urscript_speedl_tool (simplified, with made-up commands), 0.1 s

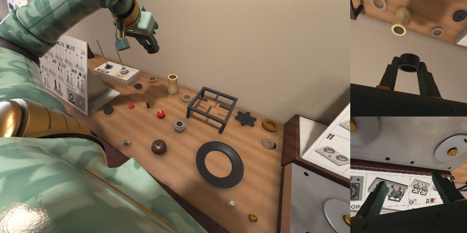R 515 283 -56, -2 79 61, -100 0 -3, 79. L -86 177 474, 26 80 54, -90 0 44, 32. Base. Head 41 50. Camera 432, 0 77 64, 100 0 0

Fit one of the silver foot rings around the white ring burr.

right: speedl(in_tool([0.000, 0.000, 0.000, 0.00, 0.00, 0.00]), a=5)
right: rq_move(72)
left: speedl(in_tool([0.000, 0.000, 0.000, 0.00, 0.00, 0.00]), a=5)
left: rq_move(255)
set_base([-0.009, 0.150, 0.01])
set_head([0.00, 0.00])
